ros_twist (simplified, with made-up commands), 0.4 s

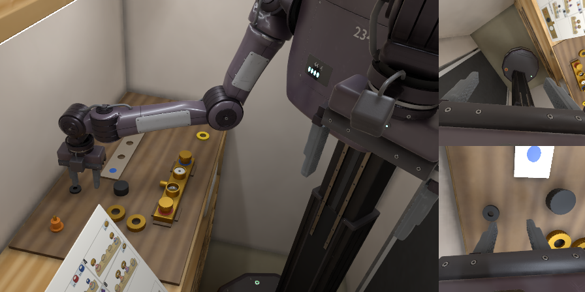R 501 -407 63, 0 -1 -100, -81 58 0, 48. L 356 233 531, 0 0 -100, 20 -98 0, 110. Base. Camera 672 381 809, -49 -62 -61, -83 54 11

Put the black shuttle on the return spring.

right_twist: {linear: {x: -0.005, y: -0.005, z: 0.000}, angular: {x: 0.01, y: -0.01, z: 0.00}}
right_gripper: {position: 0.048}
left_twist: {linear: {x: -0.008, y: -0.009, z: 0.003}, angular: {x: 0.00, y: -0.01, z: 0.00}}
left_gripper: {position: 0.110}
cmd_vel: {linear: {x: 0.005, y: 0.003}, angular: {z: -0.001}}
